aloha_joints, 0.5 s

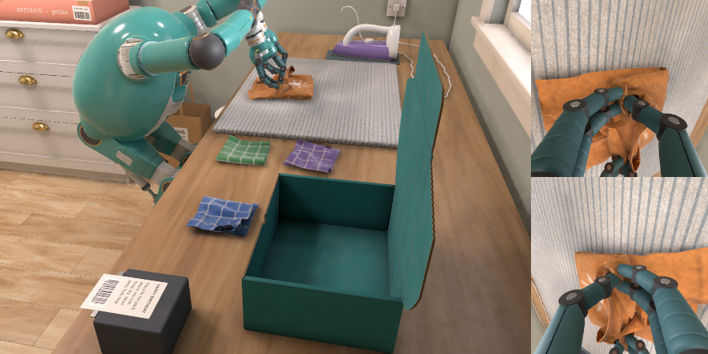R joints 134 63 -72 122 82 -89 -96, 520 -69 834, 44 6 -90, -89 -9 -44, 0, tips 0 -7 146, 12 5 146, -12 3 146. L joints 149 59 -88 123 -93 86 103, 497 64 832, 44 6 -89, 89 9 45, 0, tips 0 13 145, 12 -3 146, -12 -2 147. Torso joints 230. Base. Camera 807 -1526 1382, -19 83 -53, 98 22 0
[2.601, 1.021, -1.543, 2.155, -1.618, 1.505, 1.792, 0.00, 0.000, 0.013, 0.145, 0.012, -0.003, 0.146, -0.012, -0.002, 0.147, 2.341, 1.092, -1.264, 2.132, 1.435, -1.552, -1.675, 0.00, 0.000, -0.007, 0.146, 0.012, 0.005, 0.146, -0.012, 0.003, 0.146, 0.230, 0.000, 0.000, 0.000]

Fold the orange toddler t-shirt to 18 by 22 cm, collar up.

[2.596, 1.021, -1.553, 2.212, -1.671, 1.505, 1.856, 0.00, 0.000, -0.019, 0.126, 0.012, 0.019, 0.132, -0.012, 0.024, 0.131, 2.328, 1.106, -1.272, 2.191, 1.384, -1.545, -1.630, 0.00, 0.000, 0.024, 0.124, 0.012, -0.019, 0.133, -0.012, -0.021, 0.132, 0.230, 0.000, 0.000, 0.000]
